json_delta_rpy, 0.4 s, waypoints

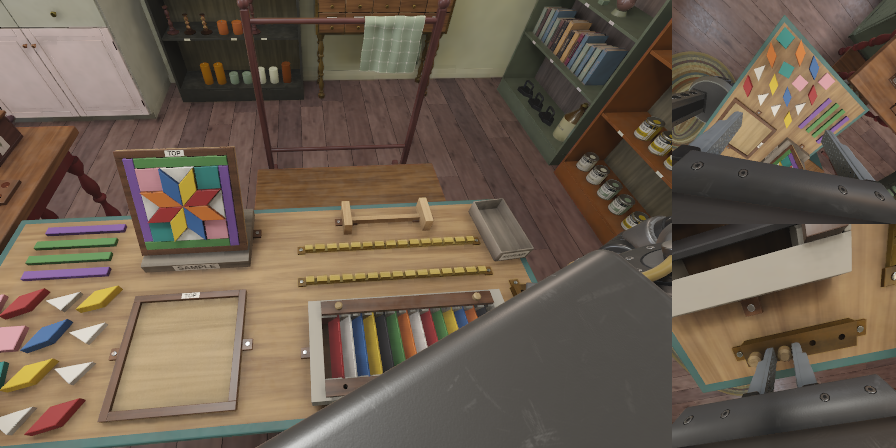R 163 -595 41, 0 0 -100, 92 -39 0, 23. L 639 516 431, -2 0 -100, 99 11 -2, 110. Camera 140 5 804, 52 -30 -80, -46 -89 3

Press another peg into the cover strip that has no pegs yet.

{"right": {"position": {"x": 0.0, "y": 0.1, "z": 4.3}, "rotation": {"roll": 0.0, "pitch": 0.0, "yaw": 0.1}, "grip": 0.00}, "left": {"position": {"x": 0.2, "y": 0.8, "z": -2.1}, "rotation": {"roll": 0.0, "pitch": 0.1, "yaw": 0.3}}}
